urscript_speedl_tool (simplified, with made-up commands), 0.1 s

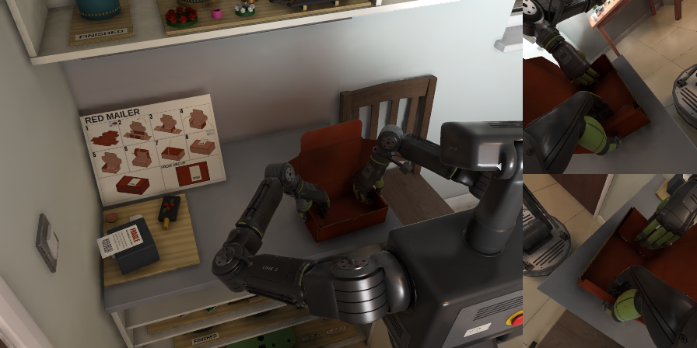R 321 973 964, 33 94 11, -88 35 -32, 5, tips 14 37 124, 20 56 123, 4 58 125, -12 57 119, -27 56 109. L 125 968 891, 0 100 1, -94 0 -35, 38, tips 15 -20 125, 21 -73 125, 4 -74 125, -12 -74 121, -27 -76 109. Base. Camera 1794, -2 66 75, 100 3 0

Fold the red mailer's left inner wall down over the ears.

right: speedl(in_tool([0.000, 0.000, 0.000, 0.00, 0.00, 0.00]), a=5)
right: rq_move(254)
right: set_thumb([0.003, 0.001, -0.010])
right: set_index([0.000, 0.000, 0.000])
right: set_middle([-0.001, -0.008, -0.012])
right: set_ring([-0.011, 0.005, 0.002])
right: set_little([0.000, 0.000, 0.000])
left: speedl(in_tool([-0.004, 0.000, -0.001, 0.00, 0.00, 0.00]), a=5)
left: rq_move(155)
left: set_thumb([0.000, 0.000, 0.000])
left: set_index([0.000, 0.000, 0.000])
left: set_middle([0.000, 0.000, 0.000])
left: set_ring([0.000, 0.000, 0.000])
left: set_little([0.000, 0.000, 0.000])
set_base([0.000, 0.000, 0.00])
